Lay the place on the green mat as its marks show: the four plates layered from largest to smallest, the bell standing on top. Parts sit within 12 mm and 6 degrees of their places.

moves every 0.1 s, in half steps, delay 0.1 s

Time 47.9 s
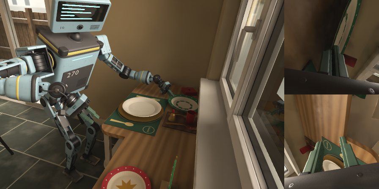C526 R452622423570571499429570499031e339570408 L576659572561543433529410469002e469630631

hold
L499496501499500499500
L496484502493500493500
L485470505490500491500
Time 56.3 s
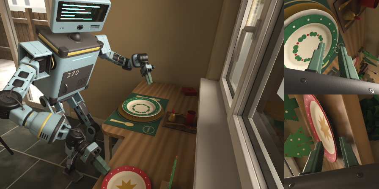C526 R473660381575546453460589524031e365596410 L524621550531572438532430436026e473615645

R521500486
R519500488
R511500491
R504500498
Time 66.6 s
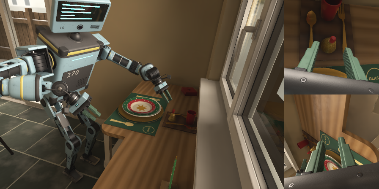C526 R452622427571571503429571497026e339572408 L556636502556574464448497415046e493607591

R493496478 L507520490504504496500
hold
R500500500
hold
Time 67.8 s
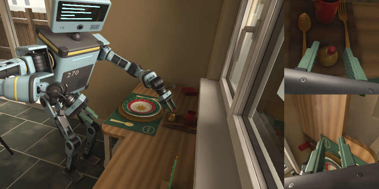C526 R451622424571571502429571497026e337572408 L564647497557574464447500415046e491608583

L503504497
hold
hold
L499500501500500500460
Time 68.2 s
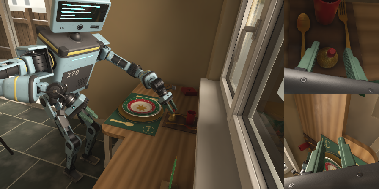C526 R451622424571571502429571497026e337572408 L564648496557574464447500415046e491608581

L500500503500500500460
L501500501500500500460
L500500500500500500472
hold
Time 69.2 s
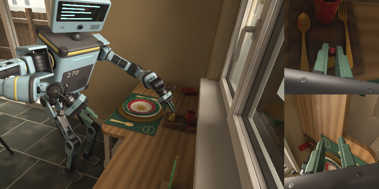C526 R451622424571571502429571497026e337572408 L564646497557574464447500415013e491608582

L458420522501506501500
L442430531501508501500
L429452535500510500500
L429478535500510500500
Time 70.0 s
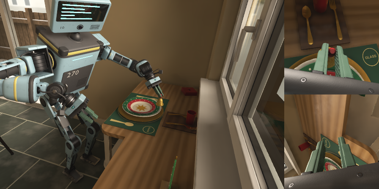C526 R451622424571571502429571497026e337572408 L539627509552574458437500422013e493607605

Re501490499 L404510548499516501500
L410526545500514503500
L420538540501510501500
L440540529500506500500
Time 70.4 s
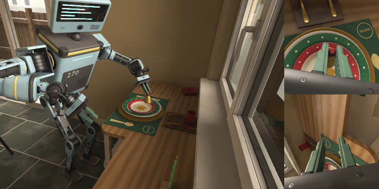C526 R451621424571571502429571497026e337570408 L517630520547574452428500431013e488610623

L464532518500504500500
L483518509
L496506502
hold
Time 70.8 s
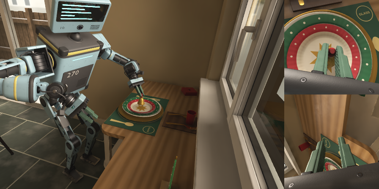C526 R451622424571571502429571497026e337570408 L510636524546574451426500432013e486612626

hold
L500514500
L503526500
L503532500
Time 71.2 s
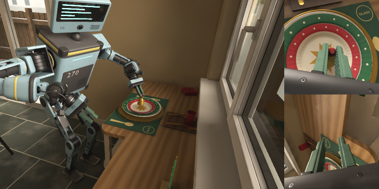C526 R451622424571571502429571497026e337570408 L510637524545574451426500432013e486612627

L501530499499502499500
L501526499
L501520501
L500512500
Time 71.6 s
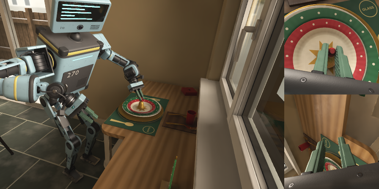C526 R451622424571571502429571497026e337570408 L510644524545574450426500433013e484615628

hold
hold
L500502500500500500524
hold
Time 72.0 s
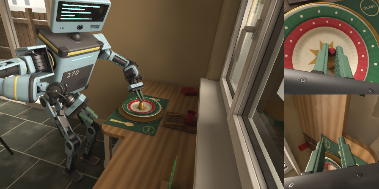C526 R451622424571571502429571497026e337570408 L510645524545574450426500433013e483615628

hold
hold
L496490504
L489472512
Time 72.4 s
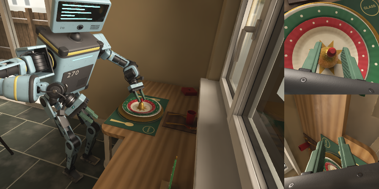C526 R451622424571571502429571497026e337570408 L510645524545574450426500433037e483615628

L489448517e511472515
L492430523e515460516
L503430530
L516446533
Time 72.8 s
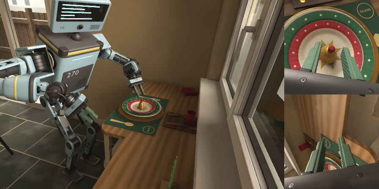C526 R451621424571571502429571497026e337570408 L508635527546574450426500433037e485610631

L533462541
L546470553
L552478562500502500500
L552484564
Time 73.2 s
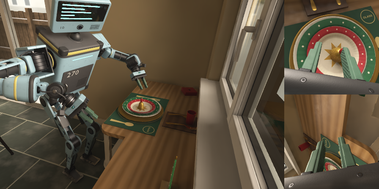C526 R451622424571571502429571497026e337570408 L515625537545574450426500433037e485601640

L546488556500502500500
L534492540
L519496523
hold
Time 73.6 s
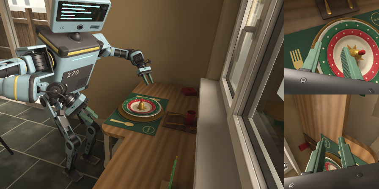C526 R451622424571571502429571497026e337570408 L525622549545574449425500434037e480593651

hold
hold
hold
hold
B502497500
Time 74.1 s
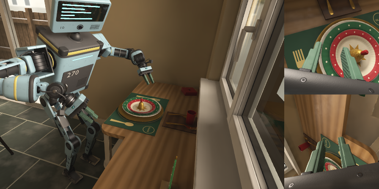C526 R451622424571571502429571497026e337570408 L525622550545574449425500434037e479593651

B504492500
B507487500
B510482500
B513478500
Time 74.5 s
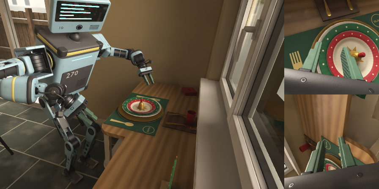C526 R451621419571571502429571497026e337570405 L525622546545573449425500434037e479593648

B515474500
B516471499
L501500499 B517468499
B519466500
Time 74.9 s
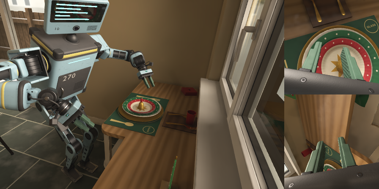C526 R450621403571571502429571497026e337570388 L525622530545574449425500434037e479593631

B520465500
B521464499
B520464499
B519465500
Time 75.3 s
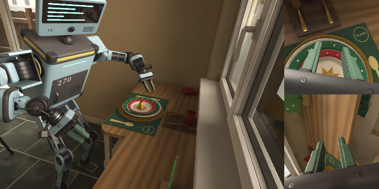C526 R450622387571571502429571497026e336570374 L525622513545574449425500434037e479593617

B518467500
B517470500
B515473500
B513477500
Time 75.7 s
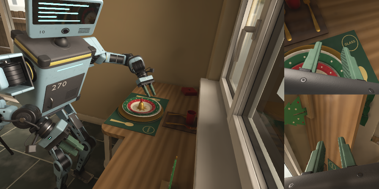C526 R450622371571571502429571498026e336570357 L525622497545574449425500434037e479593600

B511481500
B509485499
B505490499
B502496500
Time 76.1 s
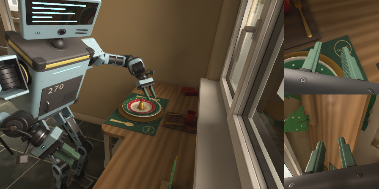C526 R450622361571571502429571498026e336570347 L525622487545574449425500434037e479593590

hold
hold
hold
hold
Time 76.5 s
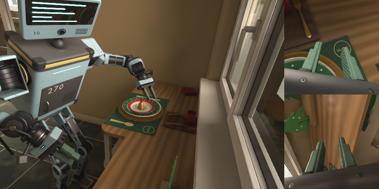C526 R450621361571571502429571497026e336570346 L525622487545574449425500434037e479593589

hold
hold
L530510503499492499514
L563518506499482499530
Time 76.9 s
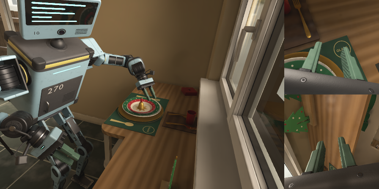C526 R450622361571571502429571497026e336570346 L526622487545573449425500434037e479593589

L587526506499476499500
L597528507498472496526
L601528509497470494500
L601528509497470494507
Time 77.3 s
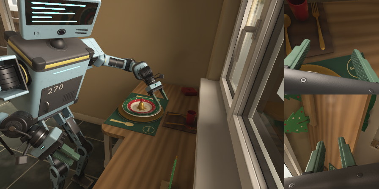C526 R450622361571571502429571498026e336570346 L548628489557571459441500419078e483600580

L602528510498470496500
L599528510498470496500
L595526509497472494500e519516447
L587524509497474497500
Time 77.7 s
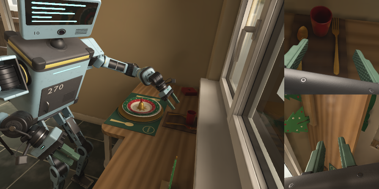C526 R450622361571571502429571498026e336570346 L567634491565570470458500409086e486604572

L565518509497480497500
L543512504498488496503
L523504502500494497500
hold
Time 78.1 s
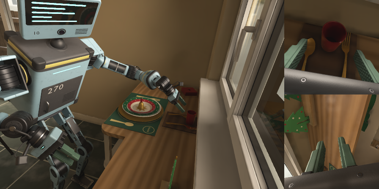C526 R450622361571571502429571498026e336570346 L579638493570568478470500405089e489606562

hold
hold
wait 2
L515516495
L532532489
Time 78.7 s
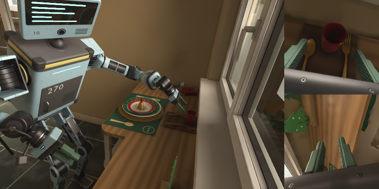C526 R450621361571571502429571497026e336570346 L581639493570568478470500405089e489607560

L540540483
L542540481500502500500
L536538484
L529534489
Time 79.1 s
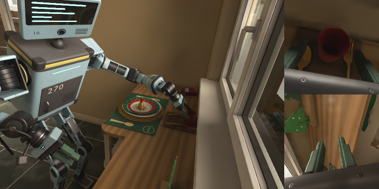C526 R450622361571571502429571498026e336570346 L589647489569569477469500405089e491608552

L524526492
L520522494
L511512497
hold
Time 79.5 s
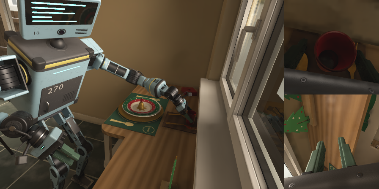C526 R450622361571571502429571498026e336570346 L594653487569568477469500405089e492609544

hold
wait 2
L500500500500500500460
L500500500500500500460
L500500500500500500460
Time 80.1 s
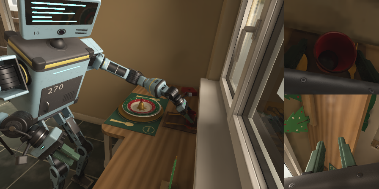C526 R450622361571571502429571498026e336570346 L594653487569568477469500405081e492609543

L500500500500500500460
L500500500500500500460
L500500500500500500490
L500500500500500500490
L500500500500500500490
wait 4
L493476499
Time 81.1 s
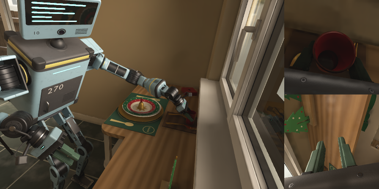C526 R450622361571571502429571498026e336570346 L594653487569568477469500405056e492609543

L480456495500504500500
L461456489500508500500
L443468483500514500500
L421480474500524500500
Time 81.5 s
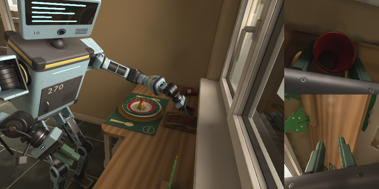C526 R450622361571571502429571498026e336570346 L589646486569568475466500406056e492608549

L402490467499532501500
L394498465499538501500
L394500465501540501500
L394502465501538501500e485492546
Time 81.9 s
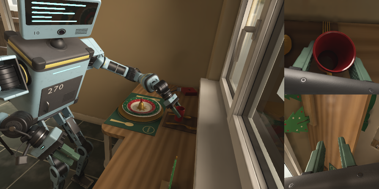C526 R450622361571571502429571498026e336570346 L569643480562568461447500415056e488609562

L394502465499538501500e486490542
L394502465499538501500
L394502468499538501500
L395506469499536501500
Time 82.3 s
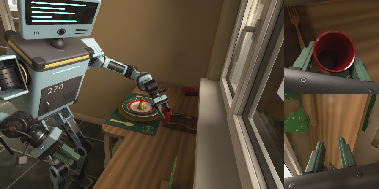C526 R450622361571571502429571498026e336570346 L543643471546568443423500437056e484608572

L403514470499532501500
L421518476500522500500
L448518485500512500500
L476510491
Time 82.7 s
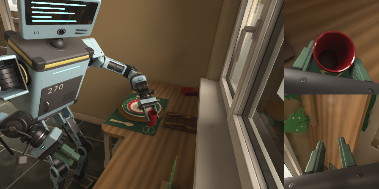C526 R450622361571571502429571498026e336570346 L526646466534568436412499452056e482609574

L493504496
hold
hold
L504516498
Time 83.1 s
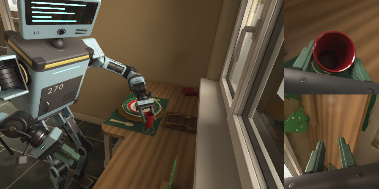C526 R450622361571571502429571498026e336570346 L522647464533568435411499454056e481610574

L507532495
L504536496
L501530499500498500500e498508496
L500518500
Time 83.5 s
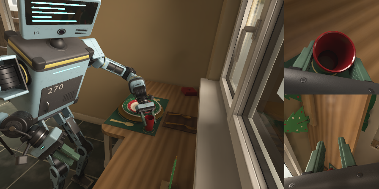C526 R450622361571571502429571498026e336570346 L523653464533568435411499454056e481612573

hold
hold
hold
L501508501501500501526
hold
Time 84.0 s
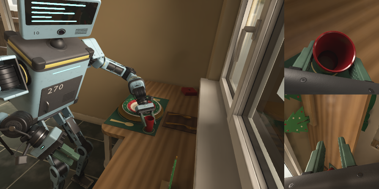C526 R450622361571571502429571498026e336570346 L523654463534568435411499454056e481613573

L500504500500500500500
hold
L499490504
L496476510
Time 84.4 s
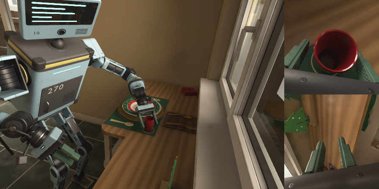C526 R450622361571571502429571498026e336570346 L523655464534568435411499454082e481613573

L492460517
L490444520
L490434520
L491434519
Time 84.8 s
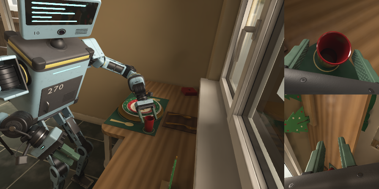C526 R450622361571571502429571498026e336570346 L522645468534568435411499454082e481607578

L493444513
L496460507
L497476506
hold
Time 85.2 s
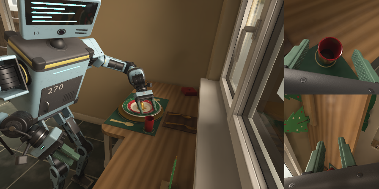C526 R450622361571571502429571498026e336570346 L520634470534568435411499454082e481603580

hold
hold
L516504509503494503492
L538508521506486505479
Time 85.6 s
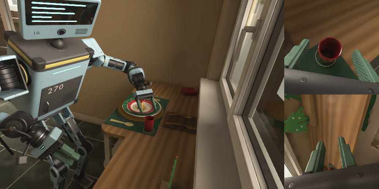C526 R450622361571571502429571498026e336570346 L520633471534568435412499453081e481602580

L557512533507480510500e507488498
L570516542510474512487
L576518548513472515500
L577518549513472515492
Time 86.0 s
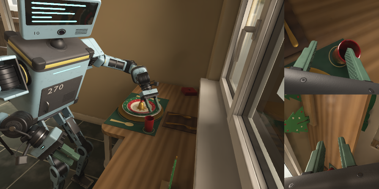C526 R450622361571571502429571498026e336570346 L532636477538574444419497441048e483601580

L579518551512470514500
L577518549513470512493
L577518549515470514500
L577518549513470515497
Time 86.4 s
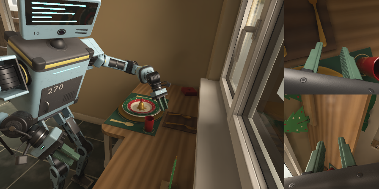C526 R450622361571571502429571497026e336570346 L549640489539583460435495424033e486600575

L577518549512470514500
L574516549513472512500
L573516548513472512500
L565514544512474511500
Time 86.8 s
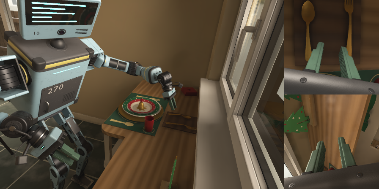C526 R450622361571571502429571498026e336570346 L565644500536591477454496411030e490600566

L551510533509480508500
L533506523507488504500
L516502512504494501500
hold
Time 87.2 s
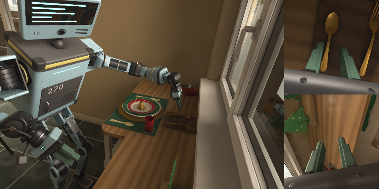C526 R450622361571571502429571498026e336570346 L576646507532594489468499405030e494598556

L501500499
hold
L500504500
L500518500
